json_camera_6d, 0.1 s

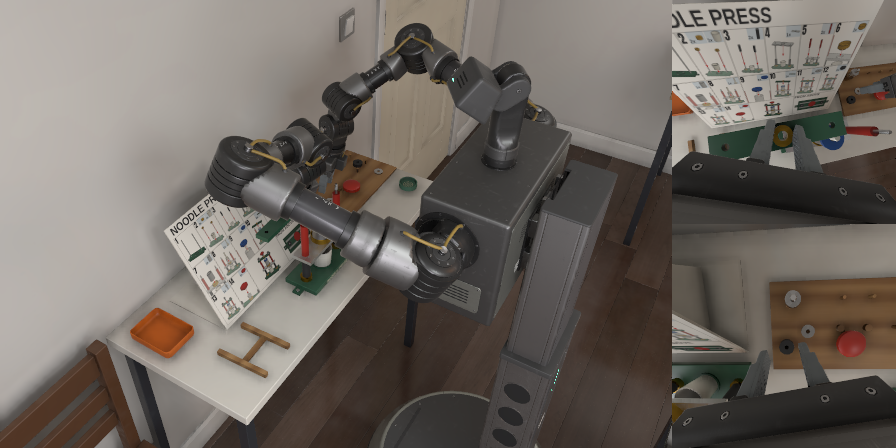R -30 -116 1967, -15 71 69, 35 -61 71, 40. L -126 -37 1649, -28 41 87, 81 -39 44, 25. Base. Camera 1322, -1 -75 -66
{"right": {"position": [-0.030, -0.116, 1.967], "rotation": [-0.925, -0.346, 0.156, 0.349, -0.614, 0.707], "gripper": 0.040}, "left": {"position": [-0.126, -0.037, 1.649], "rotation": [-0.521, -0.825, 0.219, 0.806, -0.392, 0.443], "gripper": 0.025}, "base": [0.000, 0.000, 0.000]}

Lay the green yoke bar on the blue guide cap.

{"right": {"position": [-0.021, -0.112, 2.016], "rotation": [-0.936, -0.258, 0.239, 0.350, -0.613, 0.708], "gripper": 0.040}, "left": {"position": [-0.081, -0.069, 1.664], "rotation": [-0.515, -0.828, 0.222, 0.812, -0.387, 0.437], "gripper": 0.014}, "base": [0.000, 0.000, 0.000]}
